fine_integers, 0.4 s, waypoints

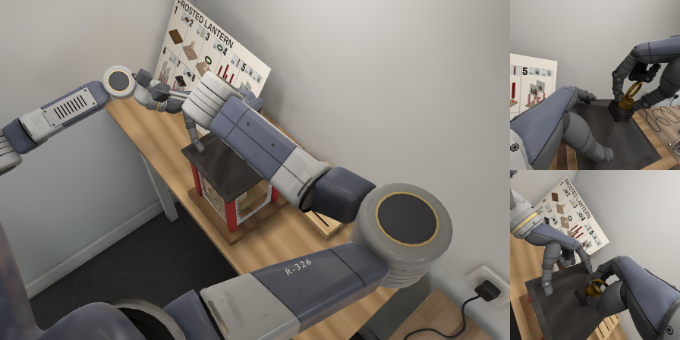R 480 57 301, 1 2 -100, 90 43 2, 16, tips 13 31 124, 24 61 125, 7 63 125, -11 43 56, -22 42 51. L 486 103 243, -8 -83 -55, -99 15 -8, 96, tips 15 8 123, 24 -103 125, 6 -104 125, -10 -40 66, -22 -39 59. Base. Camera 138 -306 900, 42 36 -83, 67 -74 1
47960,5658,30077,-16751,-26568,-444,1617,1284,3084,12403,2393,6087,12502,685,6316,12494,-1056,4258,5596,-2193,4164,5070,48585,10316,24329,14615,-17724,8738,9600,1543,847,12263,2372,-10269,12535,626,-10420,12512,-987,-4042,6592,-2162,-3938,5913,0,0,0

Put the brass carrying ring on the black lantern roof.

48011,5796,30114,-23309,-21181,-426,142,1873,5196,11702,2123,4775,12017,649,5353,12099,-1079,4282,5573,-2113,4087,5133,48633,10387,24165,14639,-17735,8701,8176,1289,496,12368,2384,-10350,12535,450,-9986,12600,-991,-4051,6527,-2142,-3938,5883,-1,-7,-1
